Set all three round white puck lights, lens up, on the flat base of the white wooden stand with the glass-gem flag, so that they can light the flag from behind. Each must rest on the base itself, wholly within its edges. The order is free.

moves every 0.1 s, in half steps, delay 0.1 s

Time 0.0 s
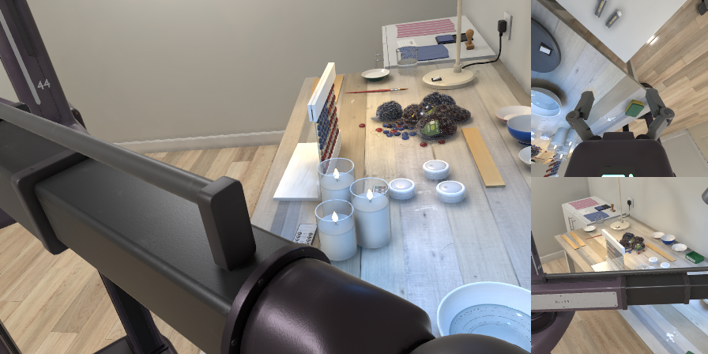C529 R515595276501600500417500444070e496546292

hold
R506500517500498500500
R514500542500494500500
R523500569500492500500
R529500591500490500500
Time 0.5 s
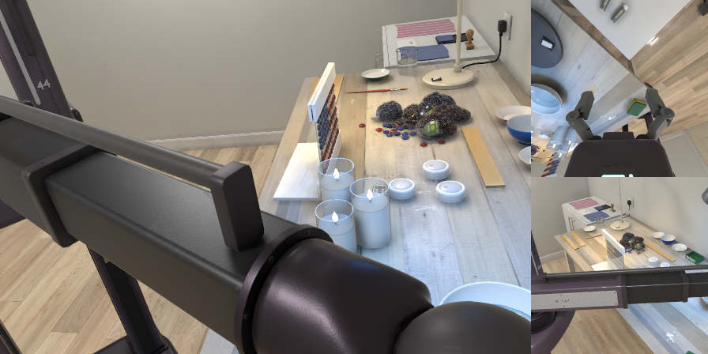C529 R518595284501600500419500441070e498546300

R535500604500488500500
R537500611500488500500
R538500613500486500500
R539500616500486500500
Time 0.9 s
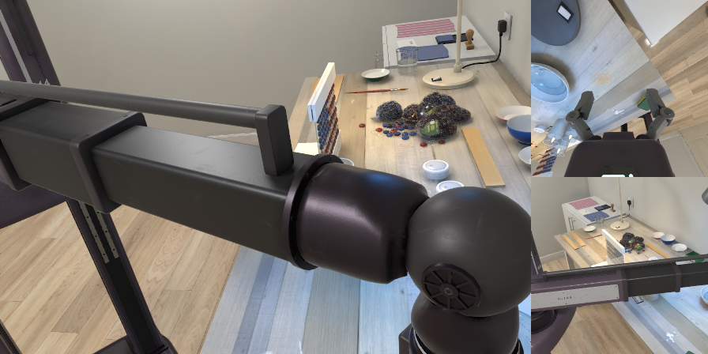C529 R526595308500600500425500434070e505546322

R538500613500488500500
R538500613502486501500
R539500611502486501500
R540500614501486498500
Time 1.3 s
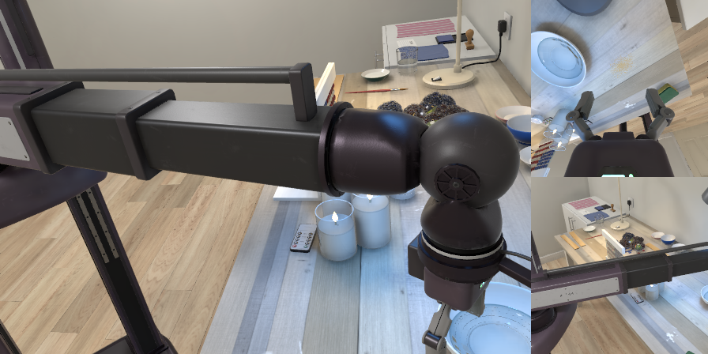C529 R534595334500600500432500426070e512546345

R539500611501488498500
R538500613502488501500
R537500611502486501500
R539500611500486500500
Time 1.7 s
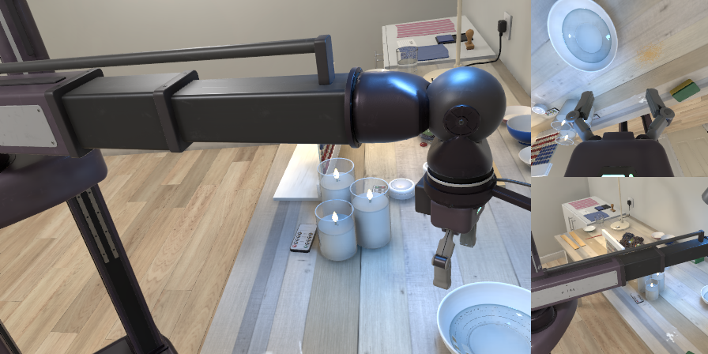C529 R543595359500600500440500420070e519546367

R538500613500486500500
R539500611501486498500
R539500611503488499500
R538500613502488501500
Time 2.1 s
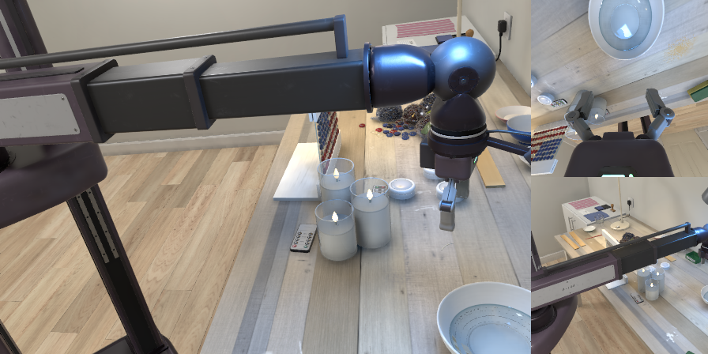C529 R551595384500600500449500414070e527546389

R538500613500486500500
R538500613500486500500
R537500611500488500500
R539500611502486501500
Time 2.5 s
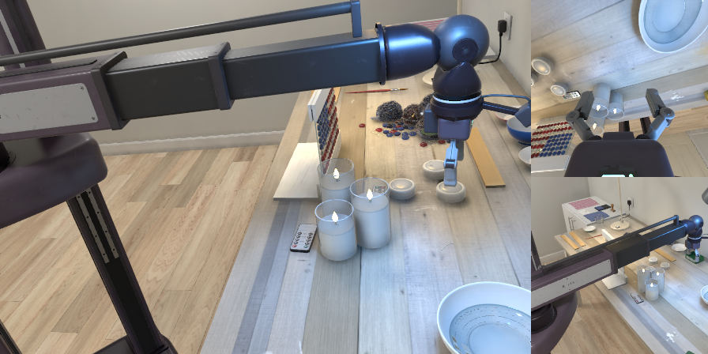C529 R560595409500600499458499409070e535546411

R539500611503486499500
R539500611501488498500
R538500613500488500500
R539500611502486501500
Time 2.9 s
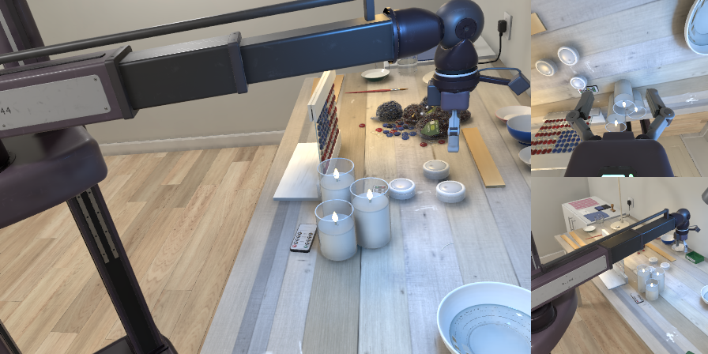C529 R569595434500600499467499406070e543546433

R537500609502486501500
R534500605500488500500
R531500593500490500500
R527500579501490498500
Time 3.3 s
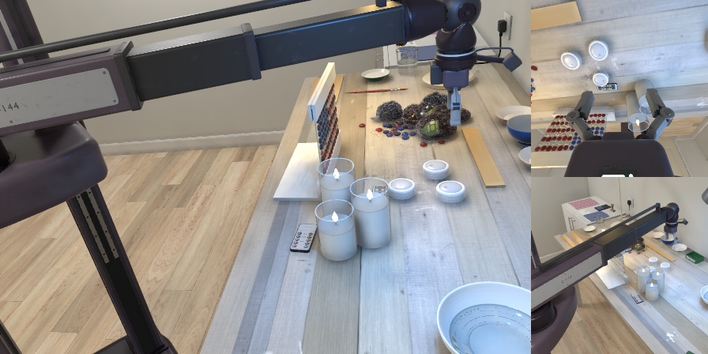C529 R576595457500600499476499403070e552546454

R520500555501492498500
R512500535
R505500515502498501500
hold
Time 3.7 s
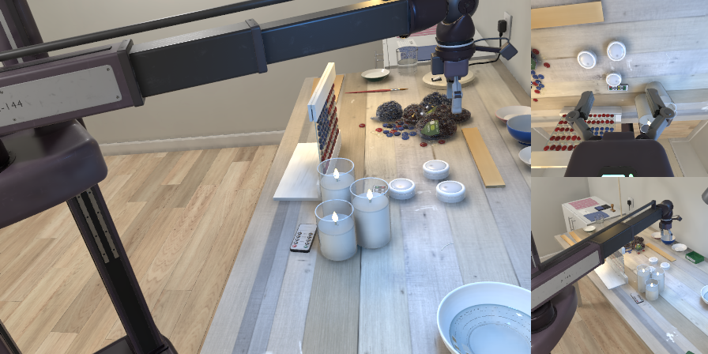C529 R579595466500600499480500402070e554546461

hold
R500500500
hold
hold
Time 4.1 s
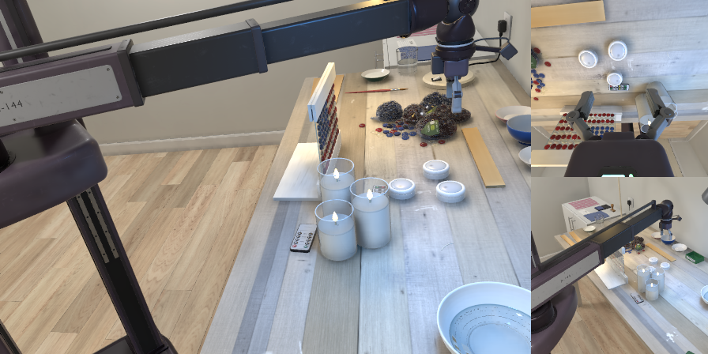C529 R579595466500600500480500402070e555546461

R500508500e499508502
R500520500e499520502
R500532500e500532500
R500542500e500538500
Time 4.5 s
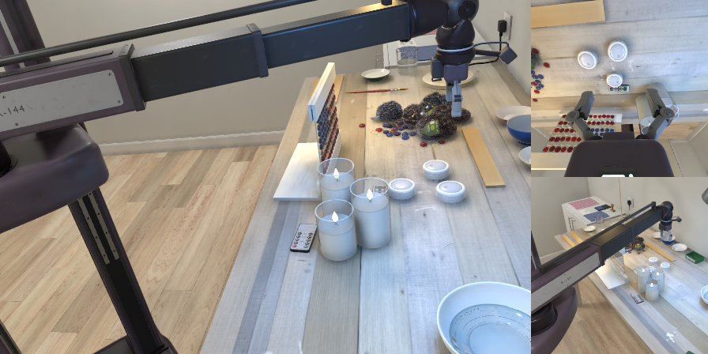C529 R579599466500600500480500402070e555550461

R500552500e500542500
R500558500e500544500
R500554500e500542500
R500556500e500544500
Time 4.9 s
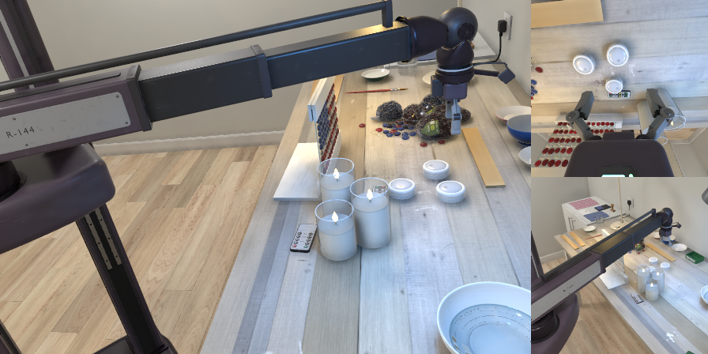C529 R579609466500600500480500402070e555560461

R500554500e500542500
R500556500e500544500
R500556500e500542500
R500558500e500544500
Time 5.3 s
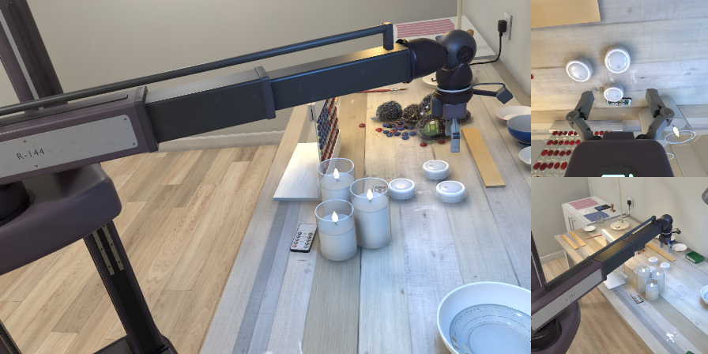C529 R579619466500600500480500402070e555570461

R500556500e500544500
R500556500e500544500
R501556498e500542500
R501552498e500544500
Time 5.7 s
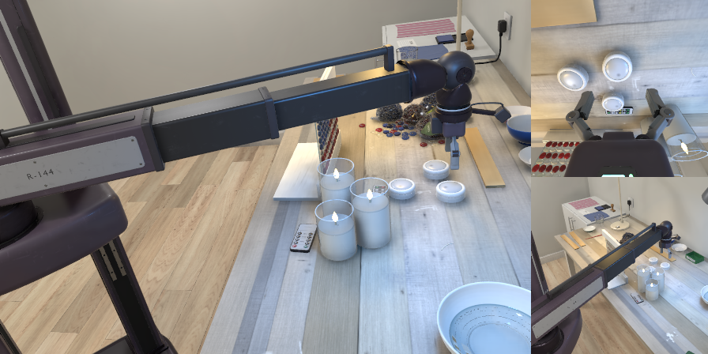C529 R579629466500600500480500402070e555580461

R500544500e500544500
R500528500e499530502
R500510500
hold
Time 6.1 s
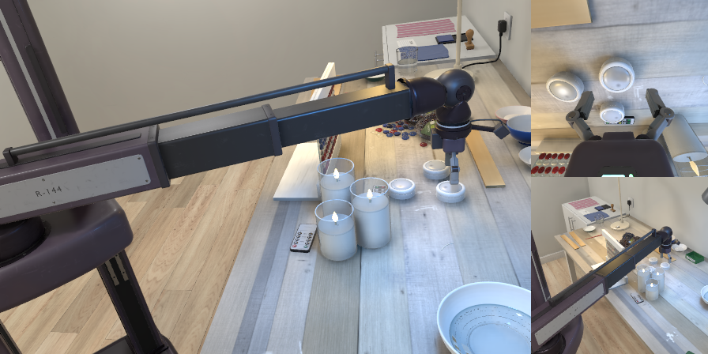C529 R579636466500600500480500402070e555587461

hold
hold
hold
R503498503
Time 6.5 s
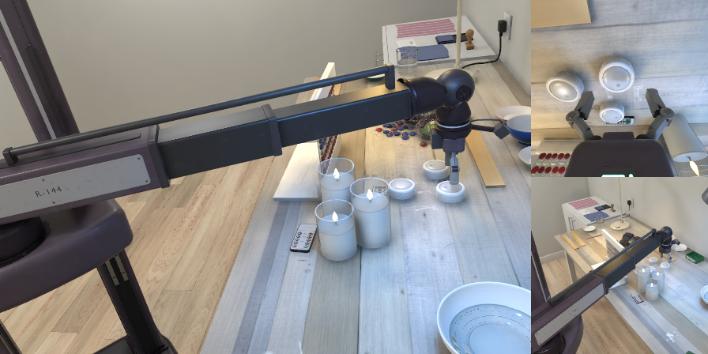C529 R579635466500600500480500402070e555587461

R504500506
R502500505
hold
hold
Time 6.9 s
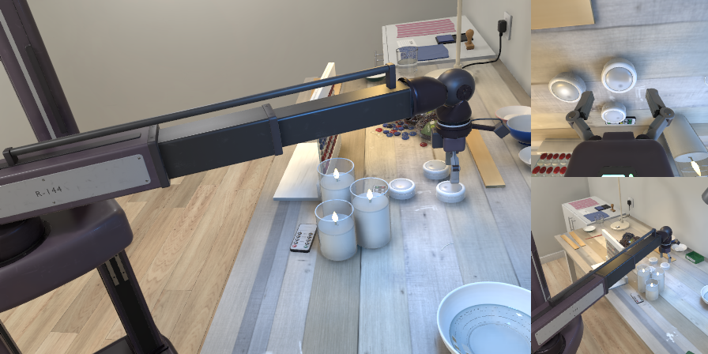C529 R580635467500600500480500402070e555587462

R500500500
R500510500e500510500
R500526500e500526500
R500542500e500538500
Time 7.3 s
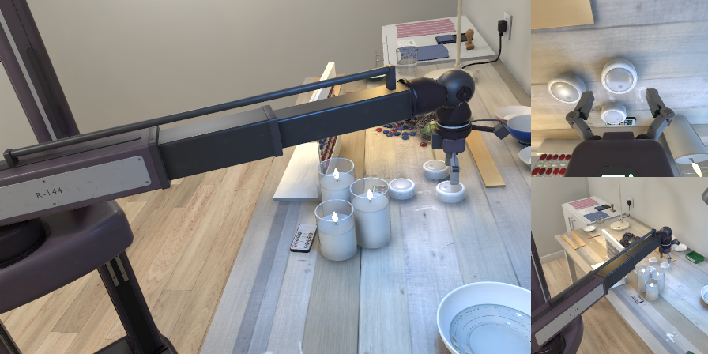C529 R580638467500600500480500402070e555589462

R500548500e500544500
R500546500e500544500
R500538500e500538500
R500520500e500520500
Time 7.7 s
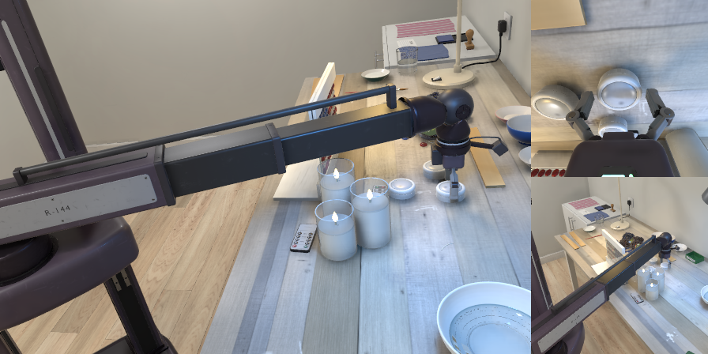C529 R580648467500600500480500402070e555599462

hold
hold
hold
hold
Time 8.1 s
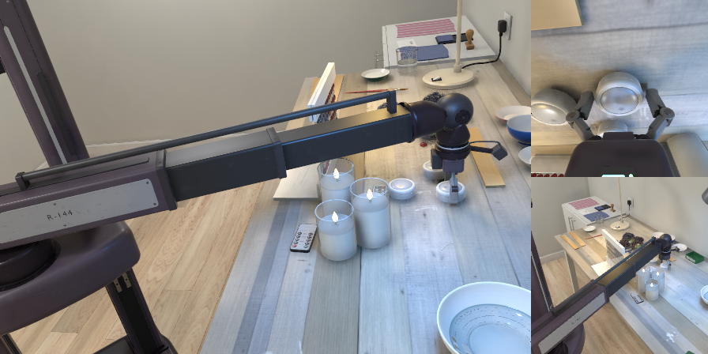C529 R580648467500600500480500402070e555599462

R501500498500500500460
R501500498500500500460
R500500500500500500460
R500500500500500500460
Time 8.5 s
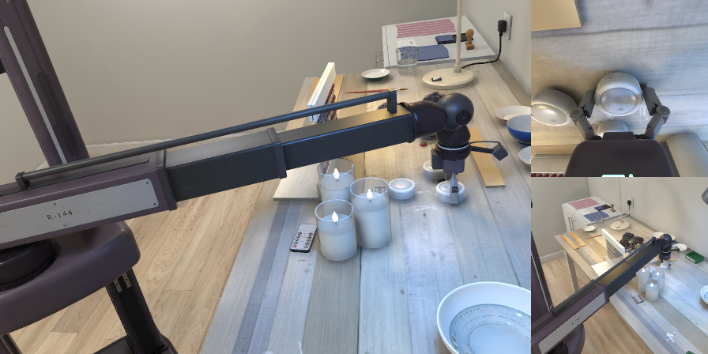C529 R580648467500600500480500402060e555599462

R500500500500500500490
R500500500500500500490
R500500500500500500490
hold
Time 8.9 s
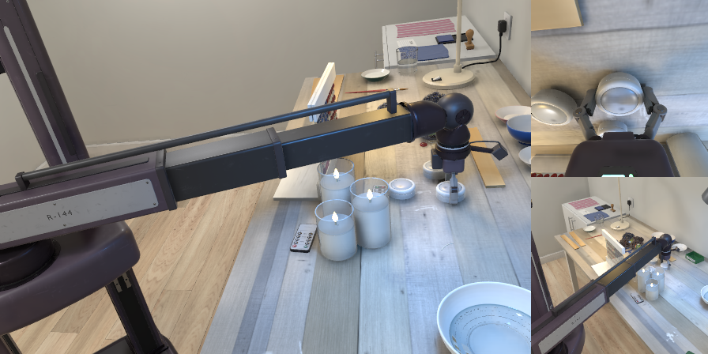C529 R580648467500600500480500402060e555599462

hold
hold
hold
hold
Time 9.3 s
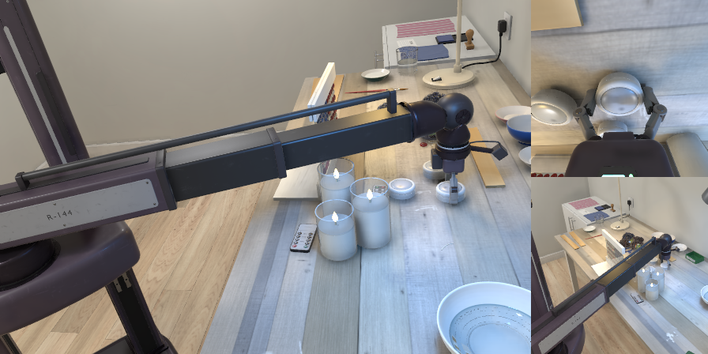C529 R580648467500600500480500402060e555599462

R500494500
R500486500e499486502
R500474500e500476500
R500466500e500466500
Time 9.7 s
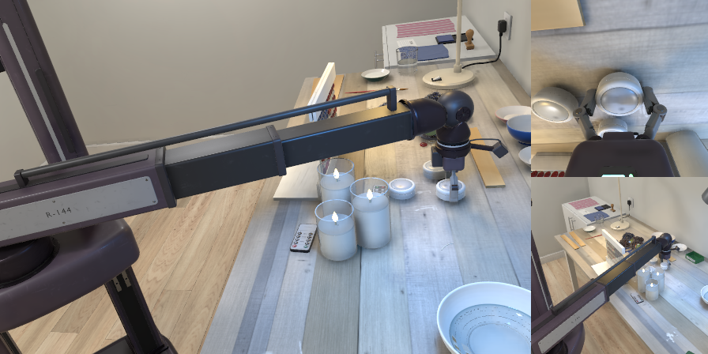C529 R580645467500600500480500402060e555596462

R500458500e500462500
R500450500e500458500
R500442500e500456500
R500444500e500458500
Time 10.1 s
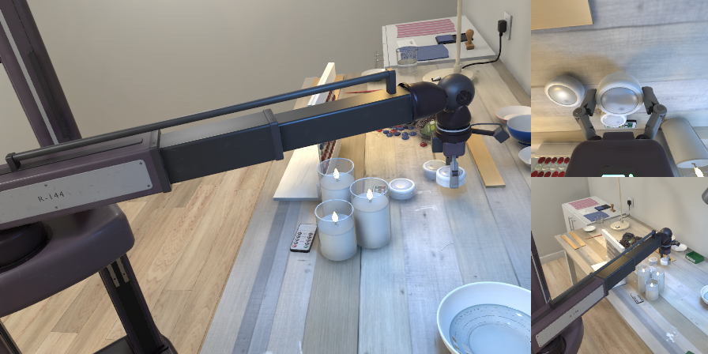C529 R580636467500600500480500402060e555587462

R500442500e500456500
R500442500e500458500
R500442500e500458500
R500442500e500456500
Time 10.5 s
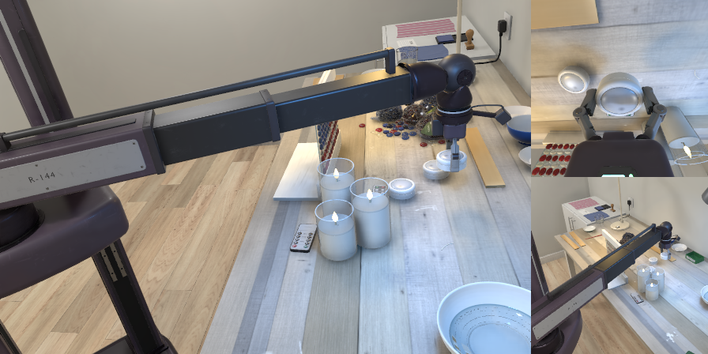C529 R580626467500600500480500402060e555577462

R500442500e500456500
R500444500e500458500
R500444500e500456500
R500444500e500456500
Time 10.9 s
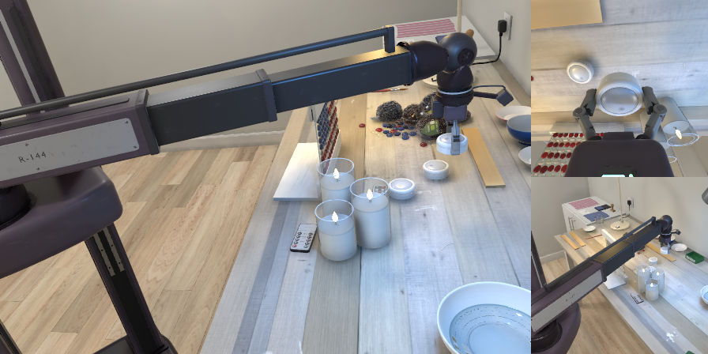C529 R580616467500600500480500402060e555567462

R501444498e500456500
R501442498e500458500
R498442499e500456500
R498442499e499456502
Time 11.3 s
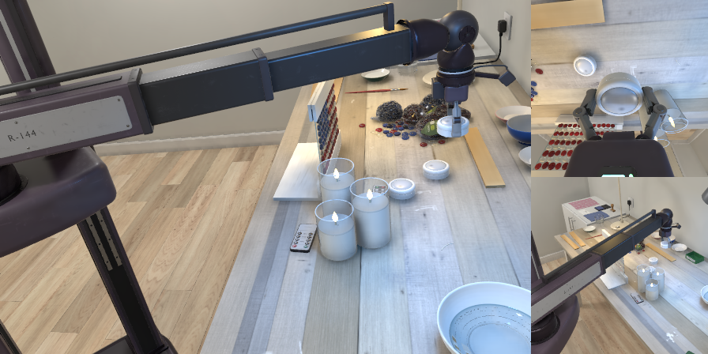C529 R580606467500600500480500402060e555557462

R500444500e500456500
R500442500e502458501
R500444500e500458500
R500442500e500458500
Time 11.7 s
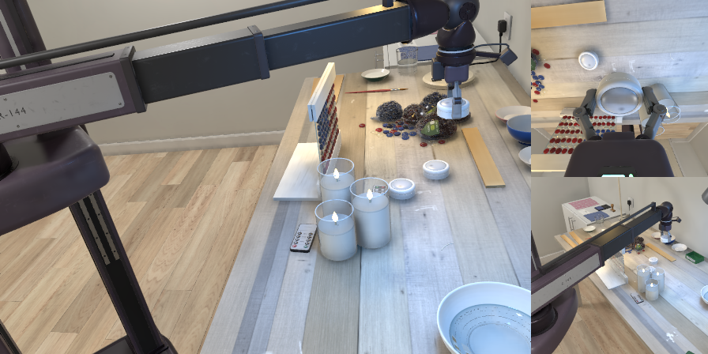C529 R580596467500600500480500402060e555547462

R500442500e502458501
R500446500e500458500
R500452500e500458500
R500464500e500464500
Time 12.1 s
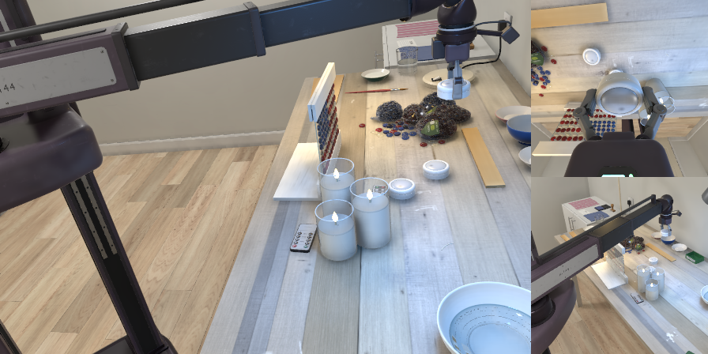C529 R580587467500600500480500402060e555539462

R500478500e500480500
hold
hold
hold
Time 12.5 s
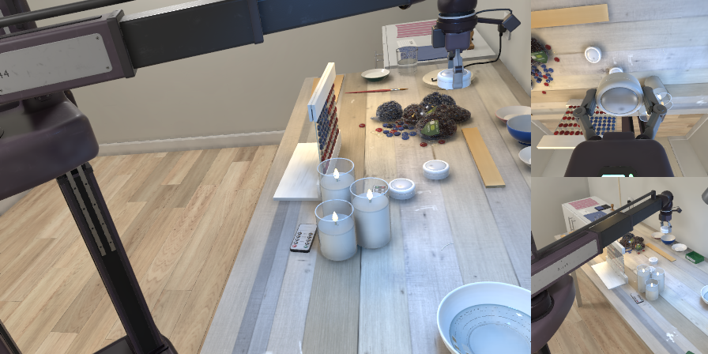C529 R580583467500600500480500402060e555534462

hold
R475498510
R445498520
R420498529
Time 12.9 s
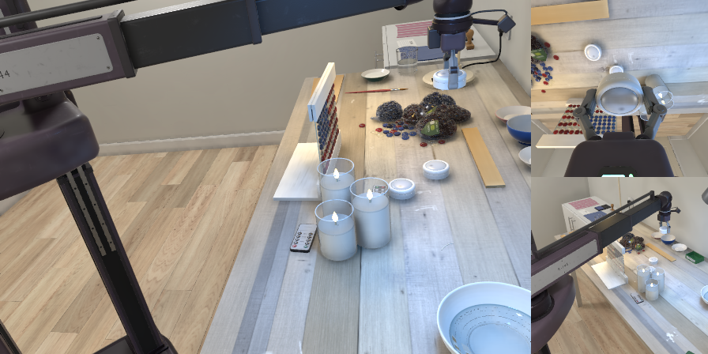C529 R574583469500600500480500402060e549534464

R408500533
R398500538
R394500541
R392498540
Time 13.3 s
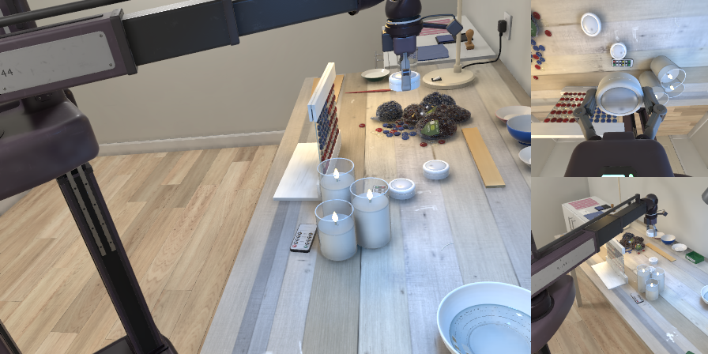C529 R552583478500600500480500402060e528534471

R392500540
R392500542
R392500542
R392500542
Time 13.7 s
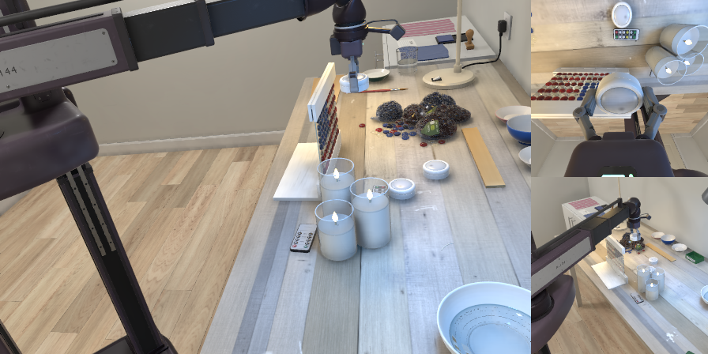C529 R531583486500600500480500402060e510534477

R392500540
R395500539
R402500537
R415500532
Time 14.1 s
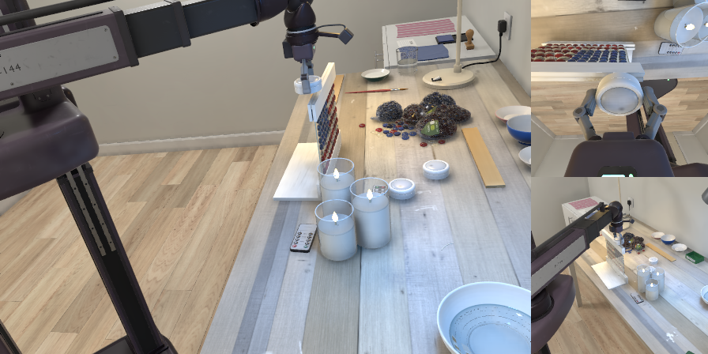C529 R505583496500600500480500402060e482534485

R432500525
R456500515
R475500510
R490500505
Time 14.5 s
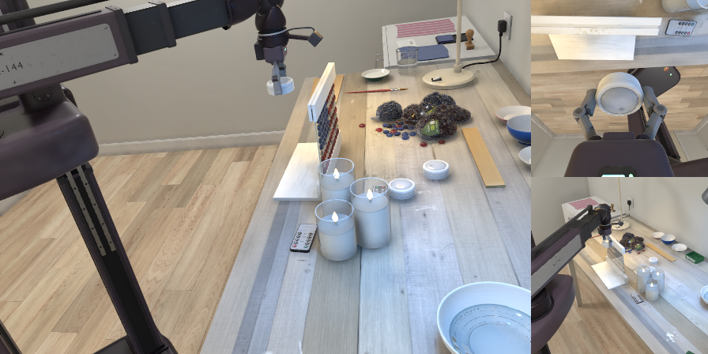C529 R494583500500600500480500402060e472534488

hold
hold
hold
R501504498
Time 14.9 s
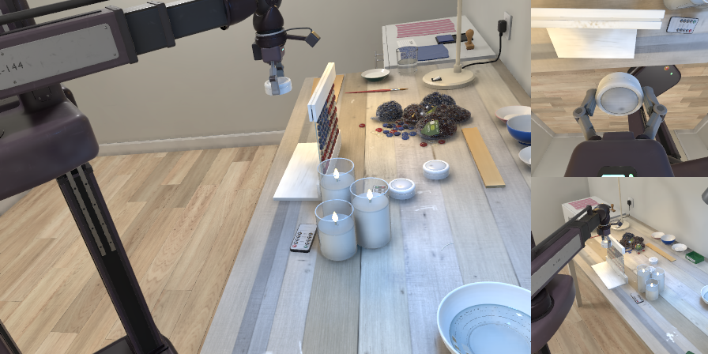C529 R494583500500600500480500402060e472534488

R501512498e500514500
R500522500e499524502
R500532500e499532502
R500542500e499540502
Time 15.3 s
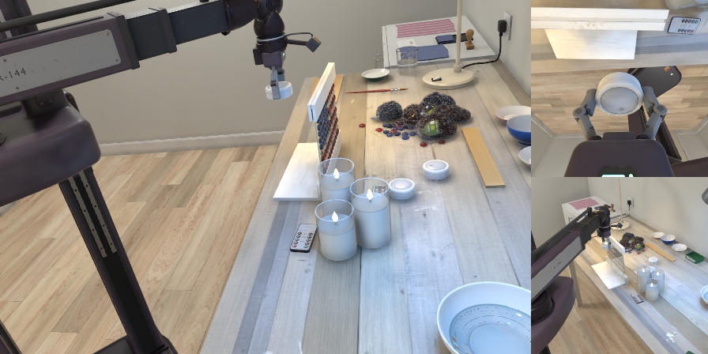C529 R494588500500600500480500402060e472539488

R500548500e500544500
R500556500e500544500
R500554500e500542500
R501556498e500542500
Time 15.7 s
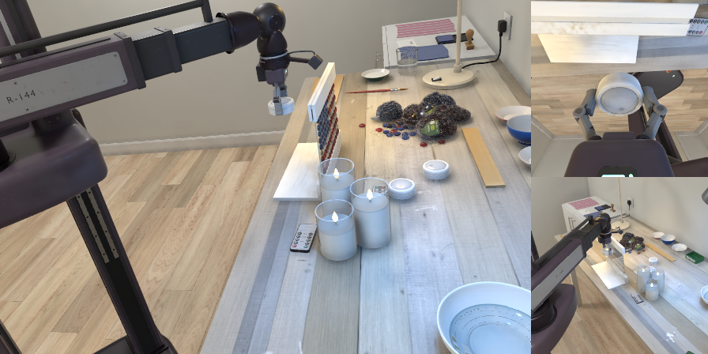C529 R494598500500600500480500402060e472549488

R501558498e500544500
R500556500e499544502
R500554500e499542502
R500556500e499544502
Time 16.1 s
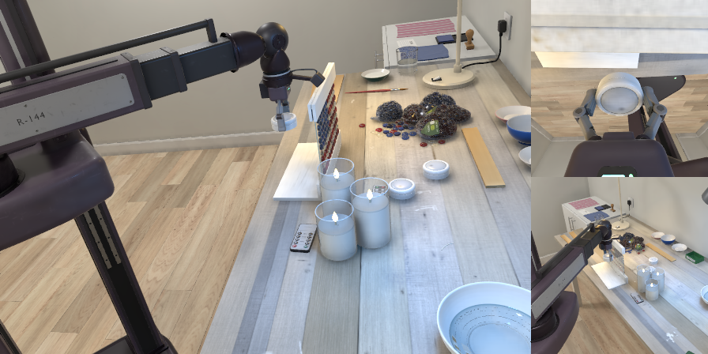C529 R494608500500600500480500402060e472559488

R500556500e500544500
R500554500e500544500
R500554500e500544500
R500556500e500542500
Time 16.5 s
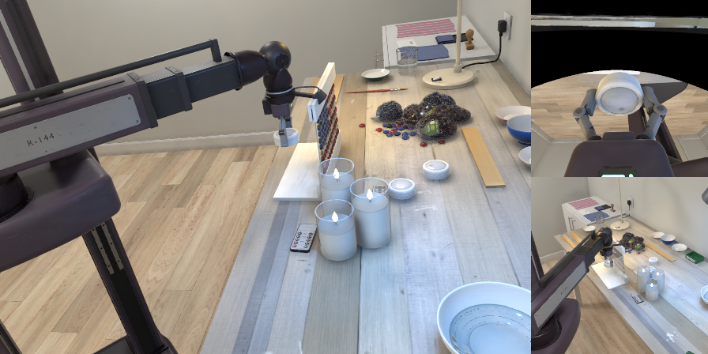C529 R494618500500600500480500402060e472569488

R500556500e500542500
R501558498e500544500
R501556498e500544500
R500554500e499542502
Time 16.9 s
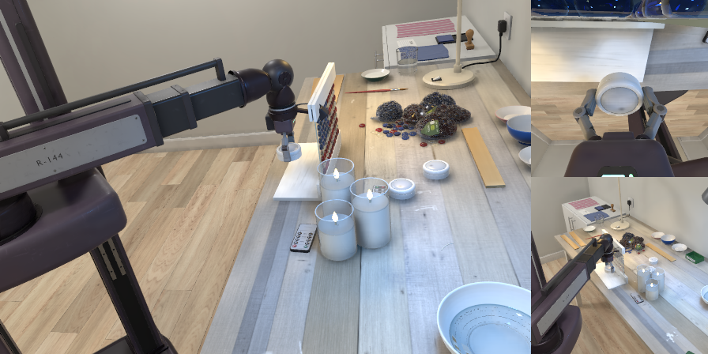C529 R494628500500600500480500402060e472579488

R500556500e499544502
R500554500e499542502
R500556500e500542500
R500552500e500542500
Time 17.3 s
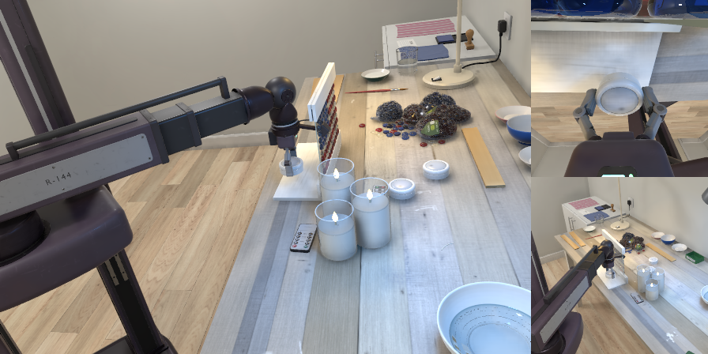C529 R494638500500600500480500402060e472589488

R500548500e500542500
R500538500e500538500
R500522500e500524500
R499508497e500510500
